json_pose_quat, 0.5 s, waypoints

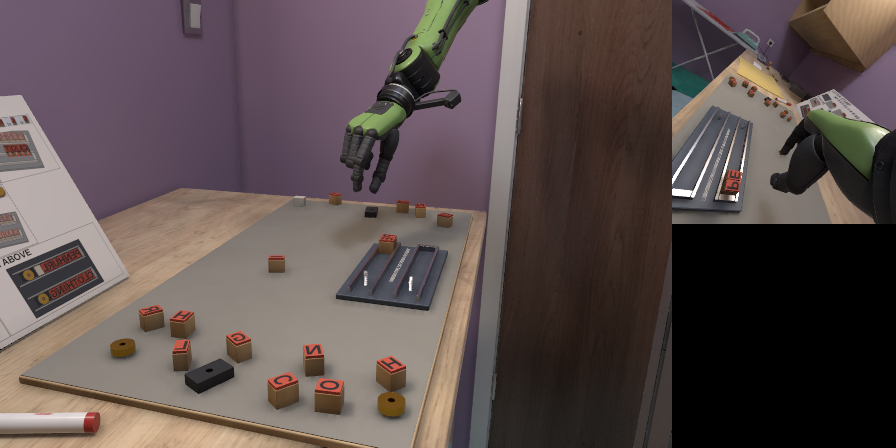R 416 -348 125, 24 4 -97, 88 41 24, 19, tips 15 23 124, 15 71 125, 6 43 74, -10 40 66. Base. Camera 871 387 320, -46 -84 -29, -88 48 0
{"arm": {"position": [0.416, -0.348, 0.125], "rotation": [0.090, 0.538, 0.834, 0.083], "gripper": 0.019, "thumb": [0.015, 0.023, 0.124], "index": [0.015, 0.071, 0.125], "middle": [0.006, 0.043, 0.074], "ring": [-0.010, 0.040, 0.066]}, "base": [0.000, 0.000, 0.000]}

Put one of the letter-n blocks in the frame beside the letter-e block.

{"arm": {"position": [0.407, -0.370, 0.126], "rotation": [0.069, 0.765, 0.635, 0.090], "index": [0.015, 0.070, 0.125]}}
